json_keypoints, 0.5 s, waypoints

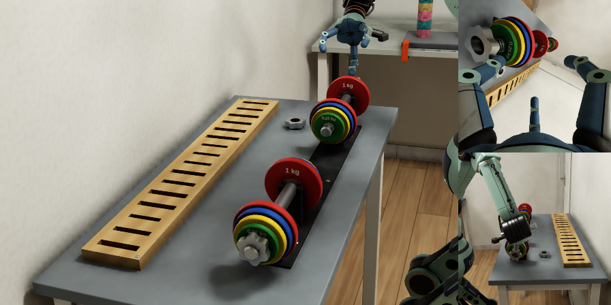R 330 -150 170, -7 92 -40, 15 40 90, 105, tips 0 -60 147, 53 30 146, -52 30 146. Base. Camera 0 1406 635, 36 -83 -42, -93 -37 -6
{"arm": {"points": [338.1, -260.4, 217.9, 319.9, -175.6, 114.0, 339.3, -125.3, 226.8], "thumb": [0.0, -60.5, 146.5], "index": [52.5, 30.4, 146.3], "middle": [-52.3, 30.3, 146.3]}, "base": [0.0, 0.0, 0.000]}

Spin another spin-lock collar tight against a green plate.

{"arm": {"points": [347.8, -256.7, 162.6, 328.9, -172.1, 58.2, 348.8, -121.4, 172.7], "thumb": [0.0, -63.2, 146.6], "index": [53.5, 30.2, 146.2], "middle": [-52.5, 30.7, 146.2]}}
